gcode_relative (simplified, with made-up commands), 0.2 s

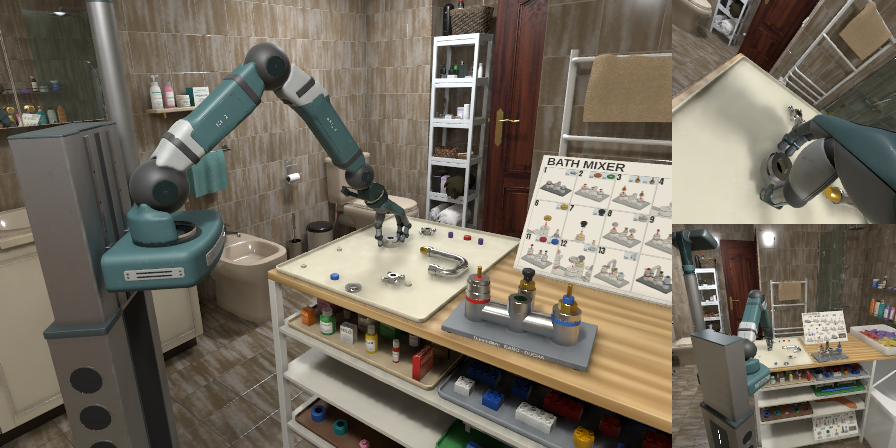R 591 283 903, 0 0 -100, 89 45 0, 55, tips 15 12 124, 24 82 125, 6 82 125. Base. Camera 358 -923 1359, 6 95 -31, 100 -8 -4

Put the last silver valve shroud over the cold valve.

G91 G1 X0.0 Y0.0 Z0.0 A0.0 B0.0 C0.0 S44.1
M100 (thumb) 0.0 6.0 0.0
M100 (index) 0.0 -5.5 0.2
M100 (middle) 0.1 -5.2 0.0
